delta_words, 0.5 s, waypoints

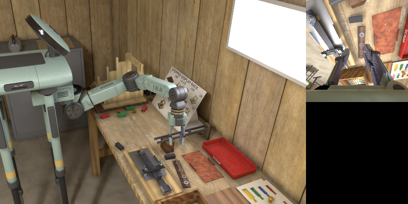R 148 888 1219, 2 99 -17, 99 1 17, 42. Base. Camera 1051, 2 48 88, 100 -4 0

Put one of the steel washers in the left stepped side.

R right 48 down 84 near 132 tipaway 2 ccw 1 B500500500
